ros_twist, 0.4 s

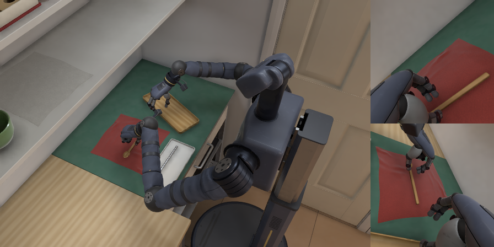R 566 -173 898, 0 0 -100, 64 76 0, 45, tips 15 17 124, 24 76 125, 6 77 125, -10 40 66, -21 38 60. L 597 34 845, 4 0 -100, -100 3 -4, 22, tips 15 -28 124, 24 -65 125, 6 -65 125, -10 -41 66, -21 -39 60. Base. Camera -54 845 2105, 29 -60 -74, -89 -45 2

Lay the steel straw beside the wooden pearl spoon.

right_twist: {linear: {x: 0.000, y: 0.000, z: 0.000}, angular: {x: 0.00, y: 0.00, z: 0.00}}
right_gripper: {position: 0.044}
right_thumb: {thumb_x: 0.000, thumb_y: 0.000, thumb_z: 0.000}
right_index: {index_x: 0.000, index_y: 0.000, index_z: 0.000}
right_middle: {middle_x: 0.000, middle_y: 0.000, middle_z: 0.000}
right_ring: {ring_x: 0.000, ring_y: 0.000, ring_z: 0.000}
right_little: {little_x: 0.000, little_y: 0.000, little_z: 0.000}
left_twist: {linear: {x: -0.218, y: 0.021, z: 0.033}, angular: {x: 0.00, y: 0.04, z: 0.02}}
left_gripper: {position: 0.022}
left_thumb: {thumb_x: 0.000, thumb_y: 0.000, thumb_z: 0.000}
left_index: {index_x: 0.000, index_y: 0.000, index_z: 0.000}
left_middle: {middle_x: 0.000, middle_y: 0.000, middle_z: 0.000}
left_ring: {ring_x: 0.000, ring_y: 0.000, ring_z: 0.000}
left_little: {little_x: 0.000, little_y: 0.000, little_z: 0.000}
cmd_vel: {linear: {x: 0.000, y: 0.000}, angular: {z: 0.000}}
